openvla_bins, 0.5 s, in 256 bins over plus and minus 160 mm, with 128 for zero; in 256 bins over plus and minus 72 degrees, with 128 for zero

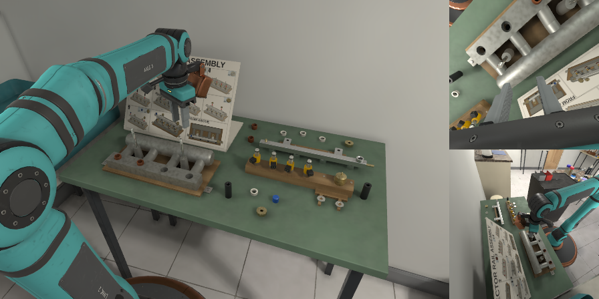R -131 -87 921, 2 78 62, -68 -45 58, 39. Camera 671, -3 -78 -62

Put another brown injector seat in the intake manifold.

213 111 152 128 156 150 90
